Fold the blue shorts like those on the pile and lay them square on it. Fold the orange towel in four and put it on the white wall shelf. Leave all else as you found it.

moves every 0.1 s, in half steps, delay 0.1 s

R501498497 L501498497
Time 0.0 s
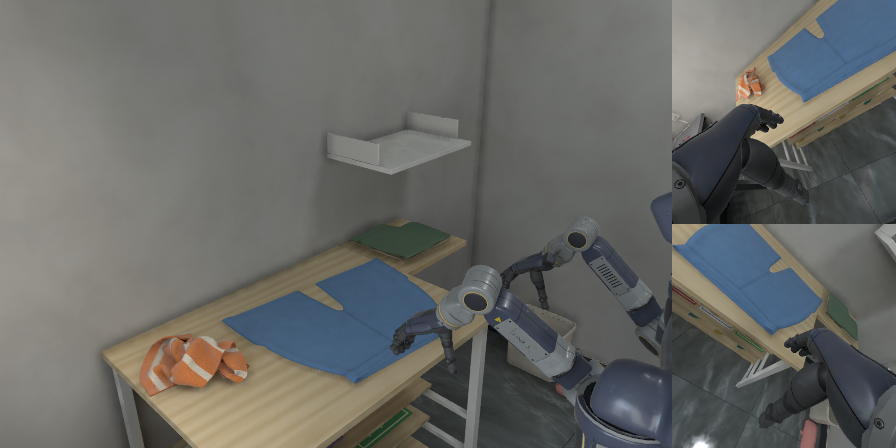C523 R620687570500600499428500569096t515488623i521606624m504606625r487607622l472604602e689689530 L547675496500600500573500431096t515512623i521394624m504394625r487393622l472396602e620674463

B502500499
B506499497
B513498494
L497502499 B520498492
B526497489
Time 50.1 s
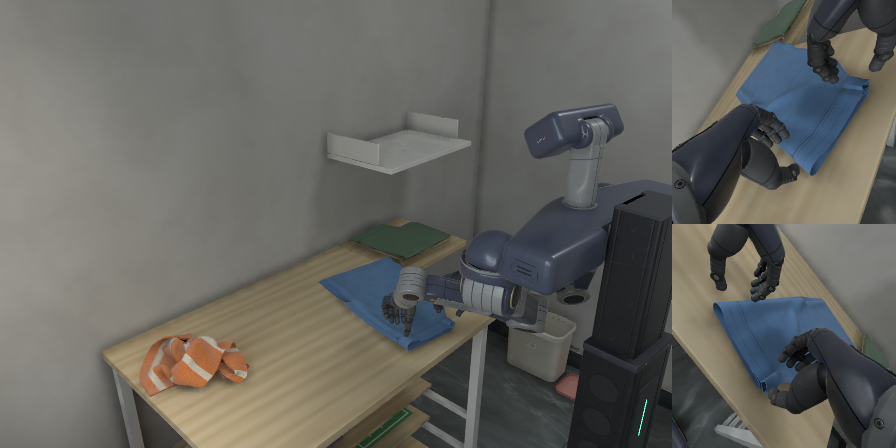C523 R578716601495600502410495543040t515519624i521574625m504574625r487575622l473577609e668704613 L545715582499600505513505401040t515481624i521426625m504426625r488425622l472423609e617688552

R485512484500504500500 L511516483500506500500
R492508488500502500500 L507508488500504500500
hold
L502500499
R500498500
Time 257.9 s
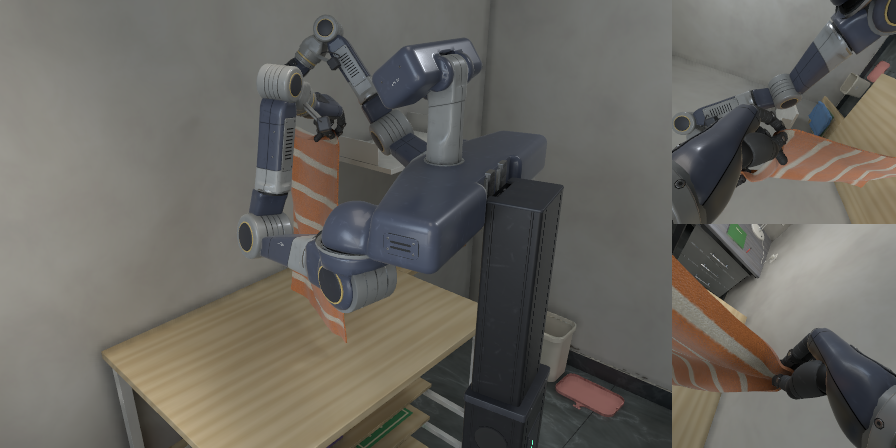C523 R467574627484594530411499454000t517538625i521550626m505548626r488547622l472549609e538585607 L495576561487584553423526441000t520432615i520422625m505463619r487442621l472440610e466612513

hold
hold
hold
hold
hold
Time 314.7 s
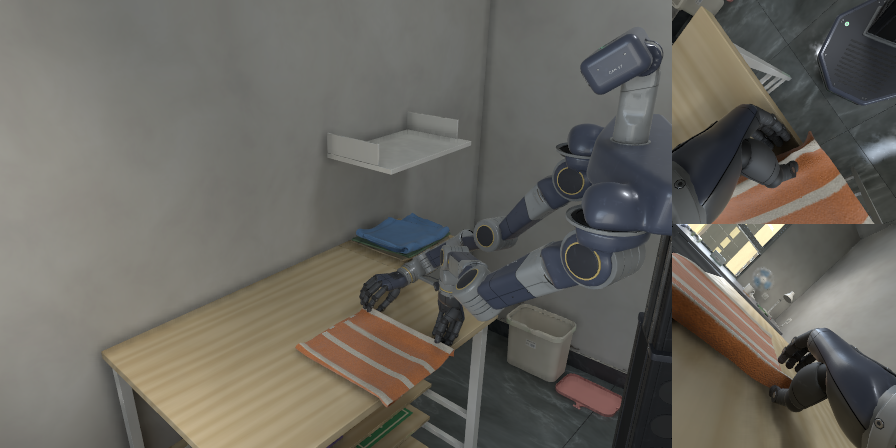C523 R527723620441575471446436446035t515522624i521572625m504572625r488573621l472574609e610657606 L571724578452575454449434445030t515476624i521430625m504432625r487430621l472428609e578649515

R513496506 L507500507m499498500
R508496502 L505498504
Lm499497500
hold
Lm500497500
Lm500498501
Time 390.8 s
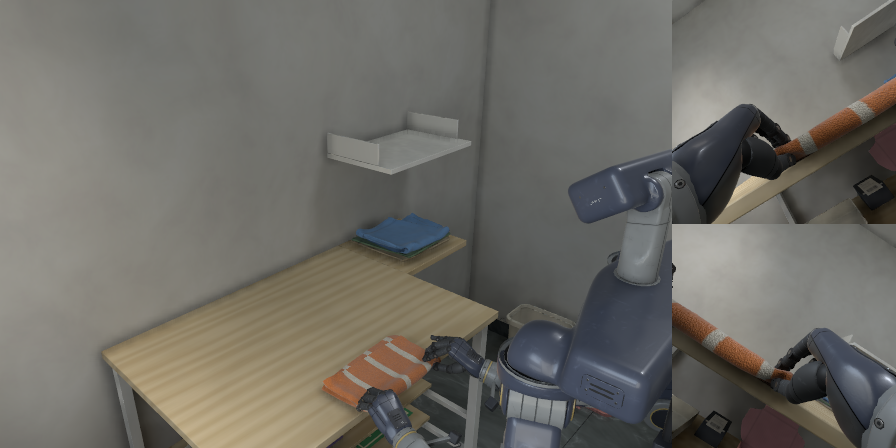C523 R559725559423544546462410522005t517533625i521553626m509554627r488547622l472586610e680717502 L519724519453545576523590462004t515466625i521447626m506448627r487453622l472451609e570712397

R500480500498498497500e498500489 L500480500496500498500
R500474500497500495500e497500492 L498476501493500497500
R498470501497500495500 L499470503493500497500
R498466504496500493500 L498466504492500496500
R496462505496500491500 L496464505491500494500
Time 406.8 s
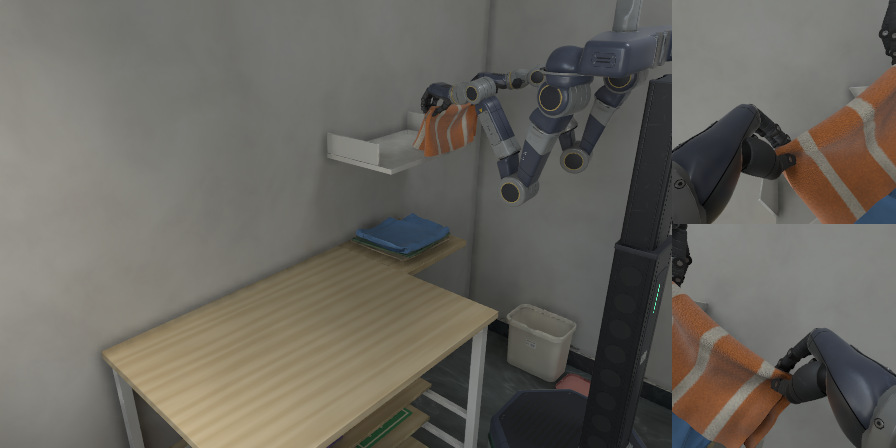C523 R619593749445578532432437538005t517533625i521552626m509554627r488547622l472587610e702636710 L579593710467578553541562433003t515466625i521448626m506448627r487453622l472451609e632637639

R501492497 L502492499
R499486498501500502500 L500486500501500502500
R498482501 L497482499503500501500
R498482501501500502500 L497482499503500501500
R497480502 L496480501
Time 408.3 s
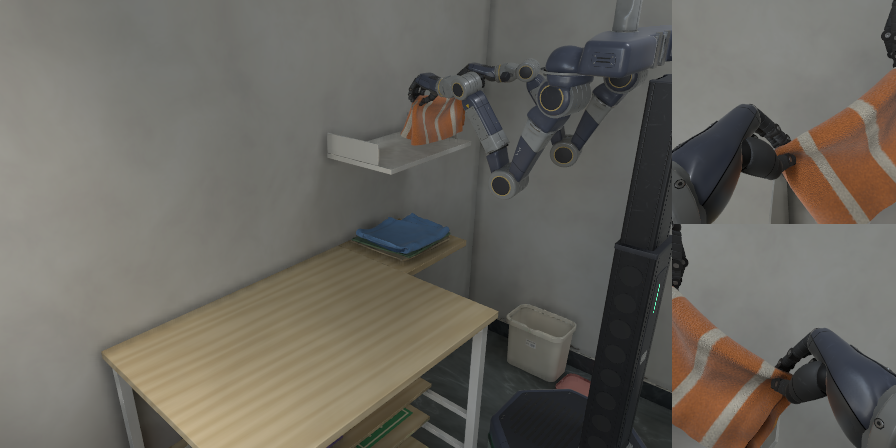C523 R607585756440572536438430536005t517533625i521553626m509554627r488547622l472587610e694632716 L567585717464571560537570439003t515466625i521448626m506448627r487453622l472451609e626633645

R459496522503502505500 L458498523505500504500
R458496523503500505500 L457498526507502503500
R459498525504500507500 L455498527507502503500
R462498525504502507500 L457498529505500504500
R463498527504502507500 L459496529506500506500
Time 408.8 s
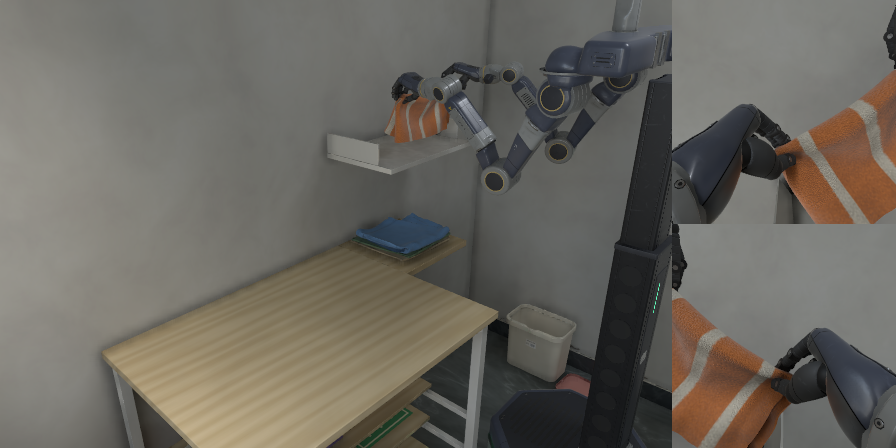C523 R595585763437567539442426535005t517534625i521553626m509554627r488547622l472587610e690629718 L554585725463567564535574442003t515466625i521447626m506448627r487453622l472451609e621629648

R465498527504500507500 L467496529506500506500
R470498527504500507500 L470500527505500504500
R475498528 L473500528507500503500
R475500528502502506500 L473500528507500503500
R477500527502500506500 L474500526505500504500
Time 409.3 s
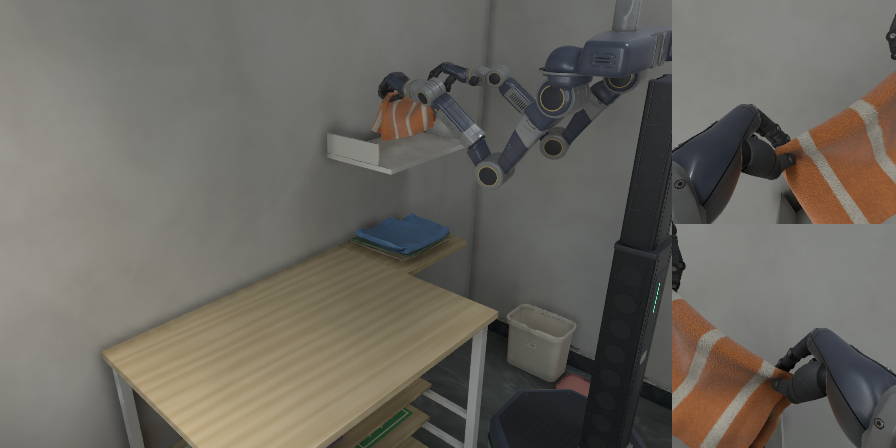C523 R586585771434563541447422533005t517534625i521553626m509554627r488547622l472587610e687626721 L545585733461563567532578446003t515466625i521447626m506448627r487453622l472451609e617626650

R476502525503500505500 L476502525505500504500
R478502524503500505500 L478504524
R477504523503500505500 L477504523504500502500
R479506523 L477504523505500504500
R479506523502500503500 L479504523505500504500
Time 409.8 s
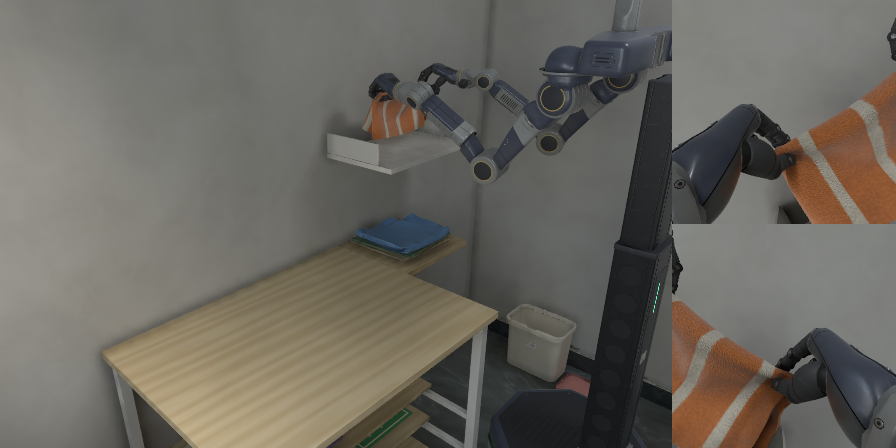C523 R578586779432560542449420531005t517534625i521553626m509554627r488547622l472587610e684623723 L538586741459559570530581449003t515466625i521447626m506448627r487453622l472451609e613623653

R481506522503500505500 L481506522504500502500
R483506521503500505500 L482506519504500502500
R484506520503500505500 L483506518504500502500
R483506518 L485506517504498502500
R485506517502500503500 L485504517504500502500
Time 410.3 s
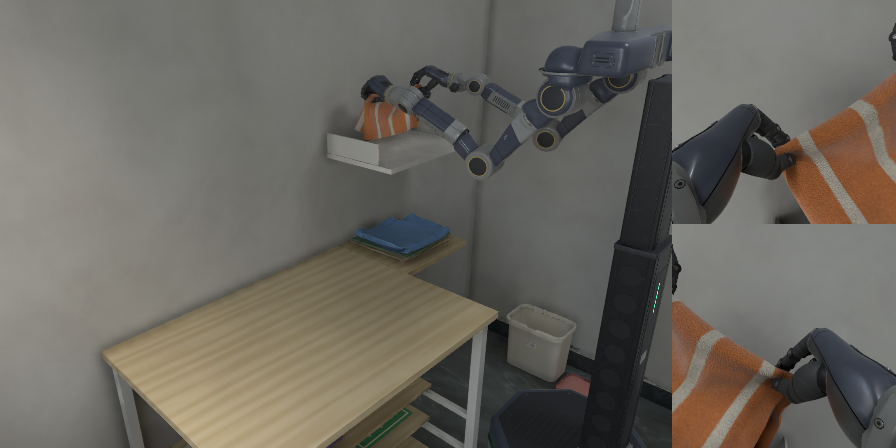C523 R572588785430556543452417529005t517534625i521553626m509554627r488547622l472587610e682620725 L532588747458556571529583452003t515466625i521447626m506448627r487453622l472451609e611620654

R487504516502500503500 L487504516504500502500
R488506515502500503500 L487506513504500502500
R489504512502500503500 L489504512504500502500
R490506511 L490504511
R491504508501500502500 L494504509501500502500
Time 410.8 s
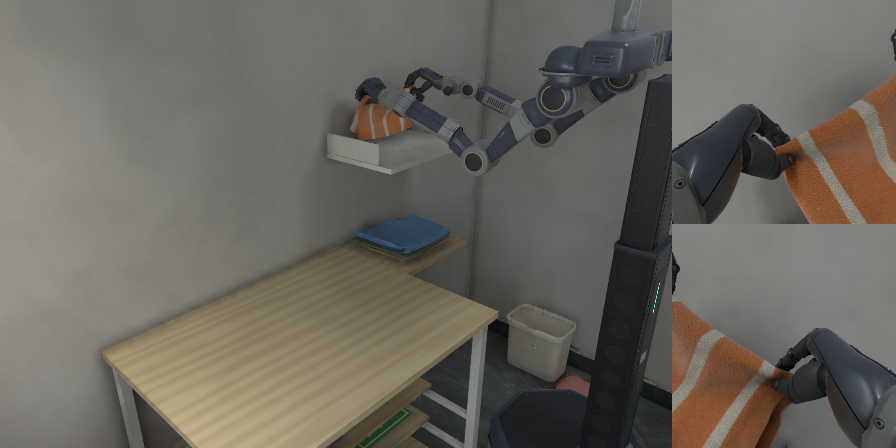C523 R568590789428554544454416528005t517534625i521553626m509554627r488547622l472587610e680618727 L527590751458554573527584454003t515466625i521447626m506448627r487453622l472451609e607617655

R496500505
hold
L503496498
hold
hold
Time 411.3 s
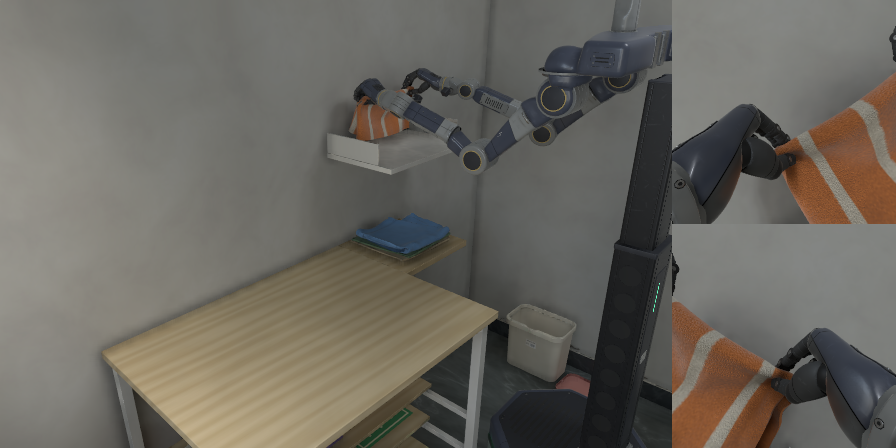C523 R567590790428553544454415528005t517534625i521553626m509554627r488547622l472587610e680617728 L527591752457553573527585454003t515466625i521447626m506448627r487453622l472451609e607617655

hold
L505496497
hold
hold
hold
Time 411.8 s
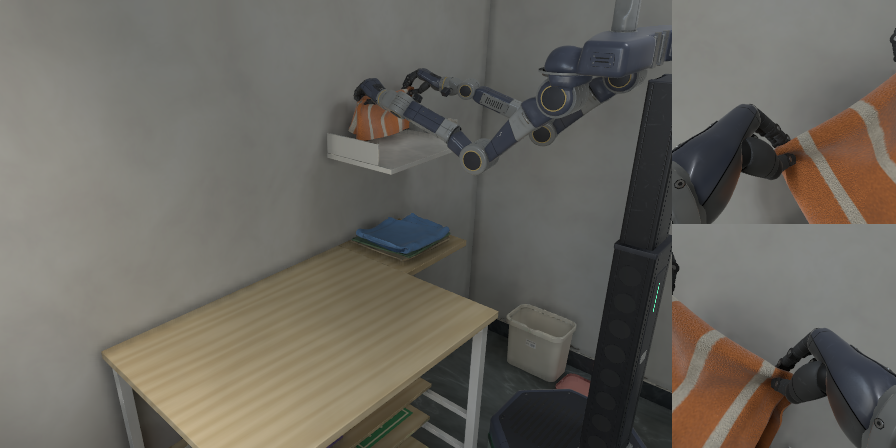C523 R567591790428553544454415528005t517534625i521553626m509554627r488547622l472587610e680617728 L527590752457553573527585454003t515466625i521447626m506448627r487453622l472451609e607617655

hold
hold
hold
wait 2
R505508497 L507506496
R507516493 L508514495
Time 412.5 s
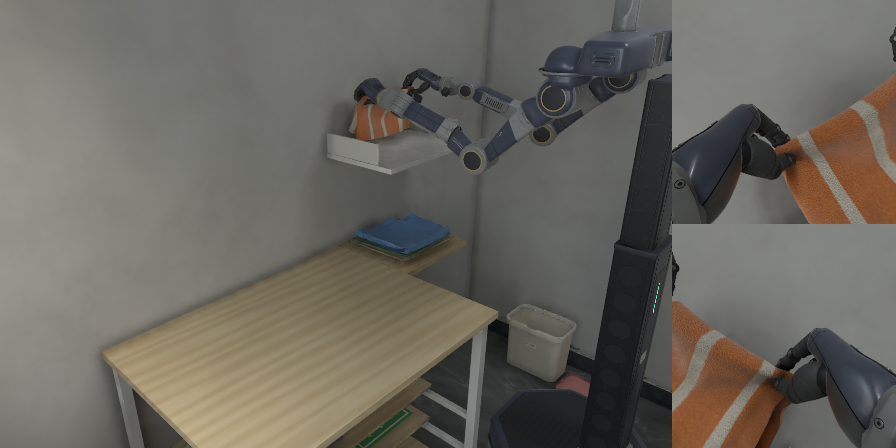C523 R567591790428553544454415528005t517534625i521553626m509554627r488547622l472587610e680617728 L527591752457553573527585454003t515466625i521447626m506448627r487453622l472451609e607617654

R511520491 L512520492
R511518488 L514518488
R516516485 L518516483
R522512479499500498500 L522512479497500499500
R524512475497500495500 L525512476496500498500
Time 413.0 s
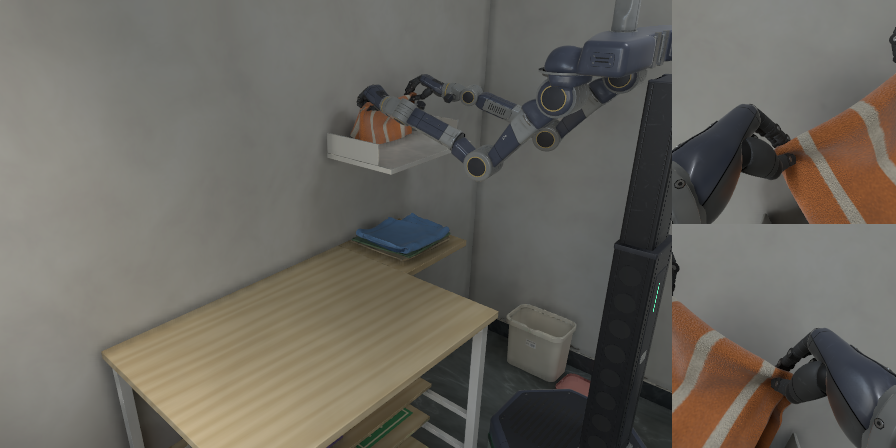C523 R571596787428554544454416528005t517534625i521553626m509554627r488547622l472587610e683622724 L530596749457554573527584453003t515466625i521447626m506448627r487453622l472451609e611622651

R527512472497500495500 L528510474495500496500
R527512472497500495500 L529510471495500496500
R527512472496500493500 L527512472493500497500
R526514474496500493500 L527514475492500496500
R526516474496500493500 L527514475492500496500
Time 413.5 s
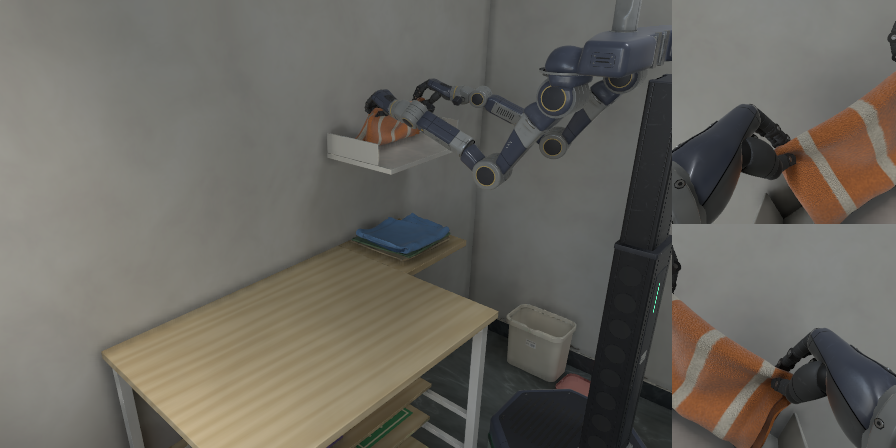C523 R578601780432559542449420531005t517534625i521553626m509554627r488547622l472587610e688627719 L537600742459560569530580449003t515466625i521447626m506448627r487453622l472451609e617627648

R524516475495500492500 L525516476492500496500
R522516476496500491500 L523516477492500496500
R522518479496500491500 L522518479492500496500
R518518481495500492500 L521518481492500496500
R517518482496500493500 L520518482492500496500
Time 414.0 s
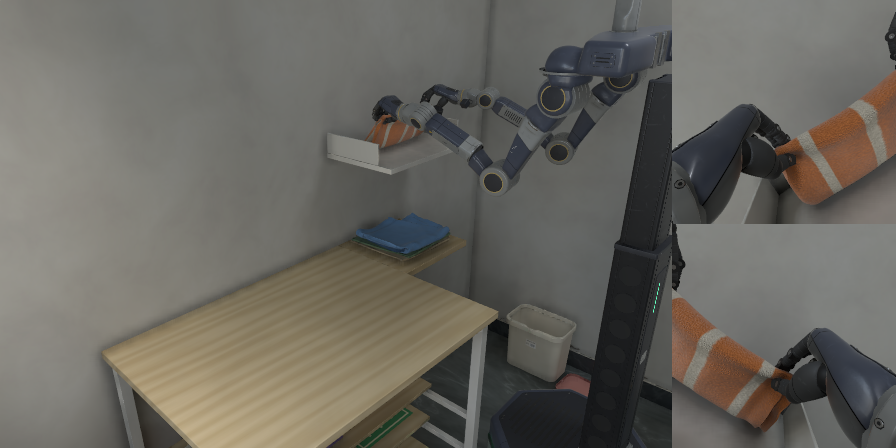C523 R583606774437566539443425535005t517534625i521553626m509554627r488547622l472587610e692631716 L543606736462566565534575443003t515466625i521447626m506448627r487453622l472451609e621631644

R516516485496500493500 L516516485492500496500
R515516486496500493500 L513516487492500496500
R511514488497500495500 L512512490
R507506493 L507506493
Ri497474487
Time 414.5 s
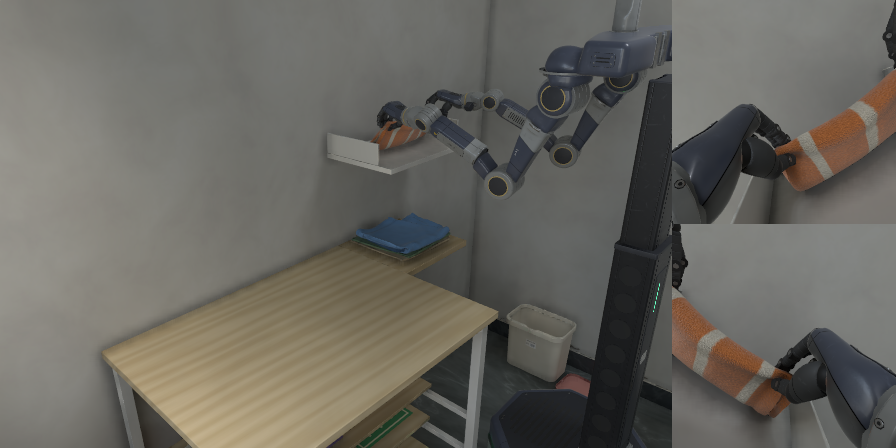C523 R586610771440570538440429537005t517534625i521553626m509554627r488547622l472587610e694633714 L546610733464570561536571440003t515466625i521447626m506448627r487453622l472451609e623633642

hold
hold
hold
R507504496498500497500 L508504495496500498500
R512512490496500493500 L512512490493500497500
R515518486496500493500 L515516486492500496500
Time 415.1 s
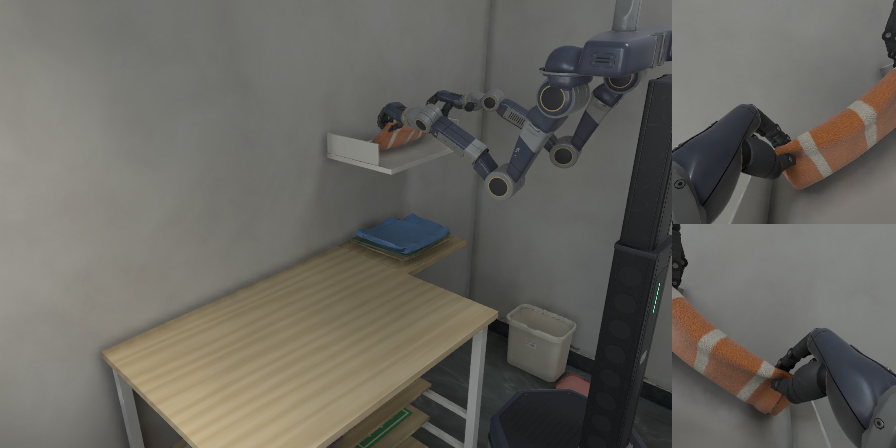C523 R587612770441572536438431538005t517534625i522553626m509554627r488547622l472587610e694633713 L547612732465572560536569438003t515466625i521447626m506448627r487453622l472451609e624633642

R515518483495500492500 L516518485491500494500
R517520482493500490500 L518522483491500494500
R517524482493500490500 L518526483489500495500
R517526482493500490500 L518524483488500493500
R515526483495500489500 L518524483488502493500
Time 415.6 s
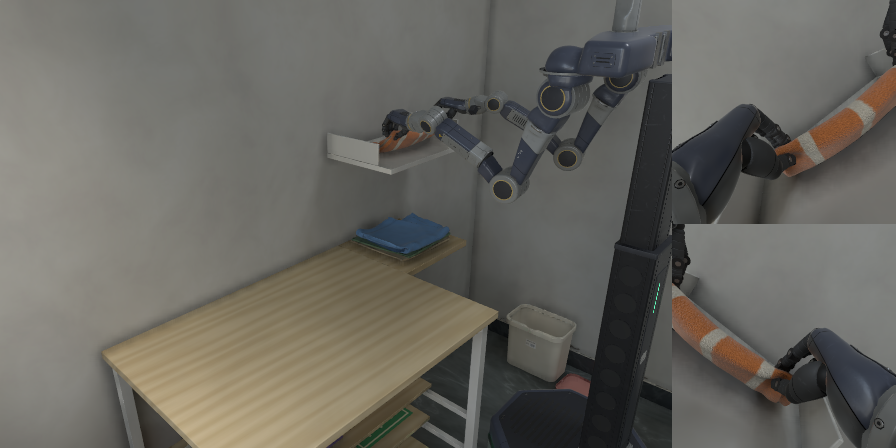C523 R591618765448579532433439542005t517534625i522552626m509554627r488547622l472587610e697635711 L551618728469579553540561432003t515466625i521448626m506448627r487453622l472451609e626635640

R516526485494500487500 L518524483488502493500
R516524485492500488500 L516524485488500493500
R515522486493498490500 L516524487488500493500
R513520487493498490500 L514522488489500495500
R511516491495500492500 L511516491492500496500
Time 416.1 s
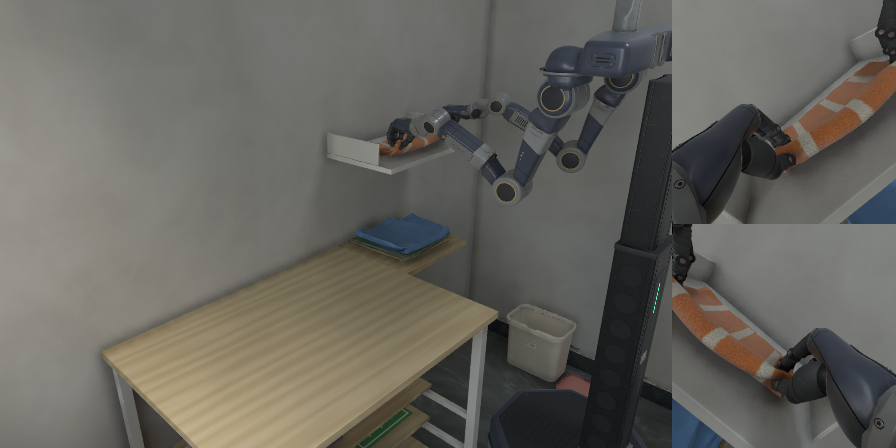C523 R595625762456586527427448544005t517533625i522552626m509554627r488547622l472587610e698635709 L555625724474586545543552426003t515466625i521448626m506448627r487453622l472451609e628636638

R509514492496500493500 L509512492495500496500m499515492
R506508494 L506508494496500498500
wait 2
Lt506455476i497526487
Lm502515492
hold
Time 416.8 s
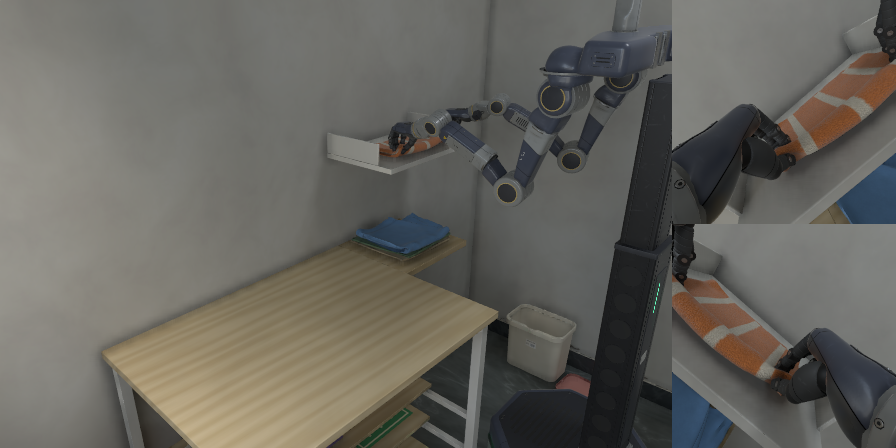C523 R596628760458587526425451545005t517533625i522552626m509554627r488547622l472587610e699636709 L556628723475587542544549425003t515466625i521448626m504449627r487453622l472451609e629636638

hold
hold
Lm504515492
hold
hold
Rt503538480i497479490m496488493r499503500 Lt505460480i497522490m502511494r500497500l499497501
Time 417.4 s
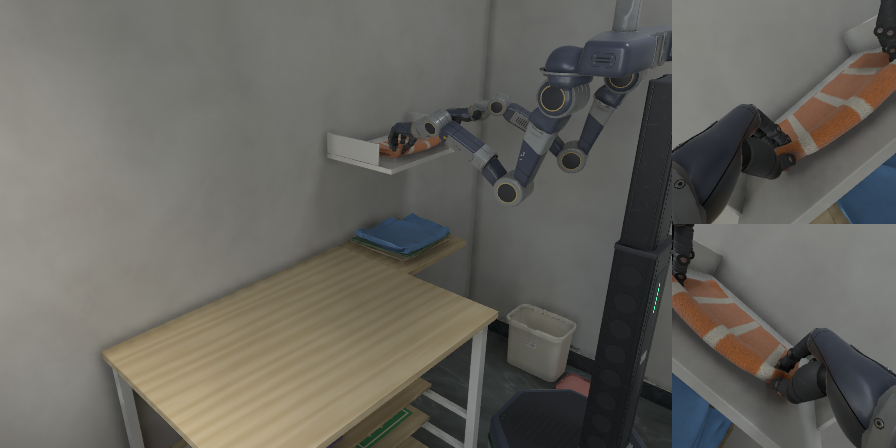C523 R596628761458587526426451545005t517533625i522552626m509554627r488547622l472587610e699636709 L556627723475587542544549425003t515466625i522448626m503449627r487453622l472451609e629636638

R503498498t500515493i499499498m496503498r498514502l501499500 Lt502483493i499501498m501493499r500488501l497485503
Rt499486500i500523501m497522500r498531501l501500500 Lt500513500i500477501m501471501r498472502l498472502
Rt499475500i500529500m498527500r500530500l500500499 Lt500526500i499473500m501473500r499467500l500470500
Rt499470500i499528498m498524499 Lt500530500i499471498m502479498r501476499l502479499
Rt499482499m498514498r501507499 Lt500519499i499483497m501488497l501487498
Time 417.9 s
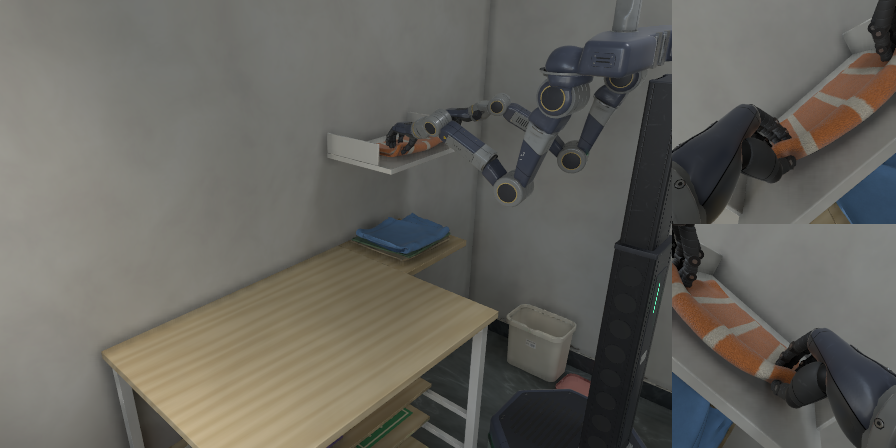C523 R596628760458587526425451545042t515519625i522575627m505576627r486576623l472585610e699636709 L556628723475587542544549425041t515481625i521426627m503424627r486423623l470423611e629636638

Rt500495500i499505499m499505499r501507499 Lt500505499i500493499m501493499r501495499l502493499
Rt500501500 Lm500496500l502496499
Li500501500
Li500501500
Li500501500
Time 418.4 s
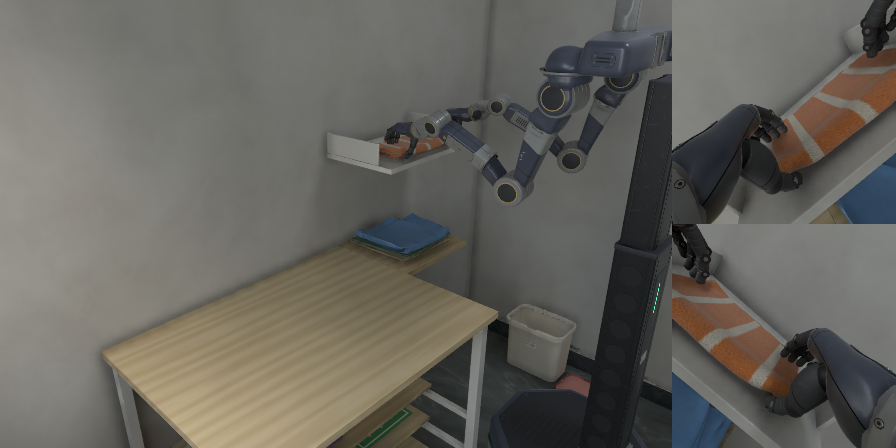C523 R596628760459587525425451545061t515509624i521584626m504584625r488585621l473584611e699636709 L556628723475587542544549425061t515491624i521415625m504415625r487415622l473413609e628636638

R503496498 L503496498
L505494497
R504496495
R504494495 L505496497
hold
R503496498 L502496496
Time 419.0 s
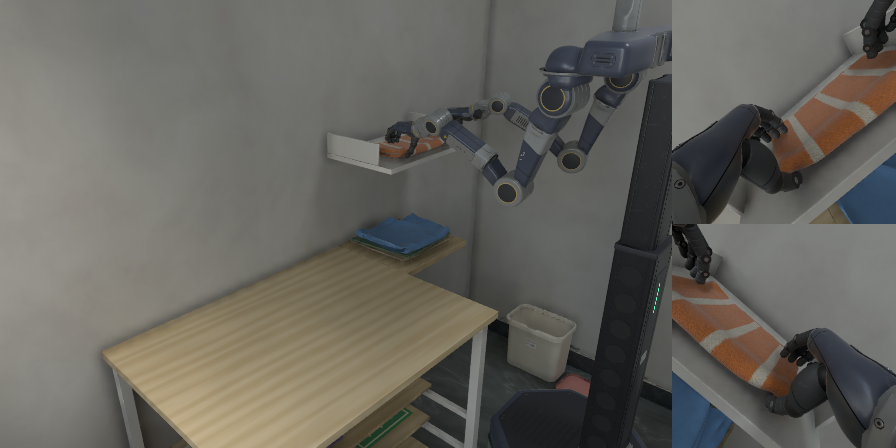C523 R596627760458587526425451545061t515509624i521584626m504584625r488585621l473584611e698636709 L556627722475587542544549425061t515491624i521416625m504415625r487415622l473413609e629636638

R505496497 L502496496
R505496497 L505496497
R505496497 L505496497
L505496497
R503496498 L505494497
